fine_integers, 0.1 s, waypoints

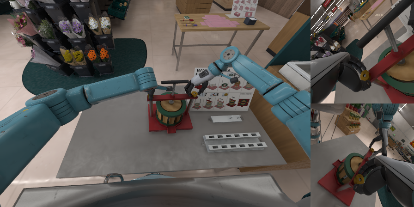R 513 -235 242, 0 -1 -100, -1 100 -1, 33, tips 15 22 124, 24 70 125, 6 70 125. L 511 1 242, -1 -1 -100, -100 -5 1, 33, tips 15 -23 124, 24 -70 125, 6 -71 125. Base. Head -3 53. Camera 112 -4 695, 60 -3 -80, -5 -100 0
51296,-23479,24186,194,-31370,81,3298,1504,2234,12425,2362,7025,12482,649,7039,12466,51101,63,24206,22710,-21520,-6,3294,1546,-2259,12402,2387,-7014,12544,642,-7091,12507,0,0,0,-514,9230

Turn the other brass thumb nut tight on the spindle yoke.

51313,-23490,24111,3849,-31134,124,2670,1560,2642,12421,2362,6853,12482,649,6817,12466,51112,65,24190,25240,-18664,-101,2687,1546,-2498,12403,2386,-6739,12541,642,-6724,12504,-8,-53,-6,-431,9230
